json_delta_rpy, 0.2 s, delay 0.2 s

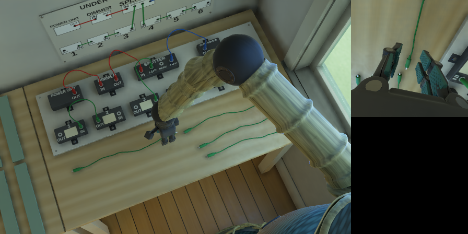R 668 52 52, 0 0 -100, 99 -15 0, 42. Camera 224 287 1571, 30 -19 -94, -53 -85 0

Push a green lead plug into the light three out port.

{"arm": {"position": {"x": 2.3, "y": -2.7, "z": -8.2}, "grip": 0.18}}
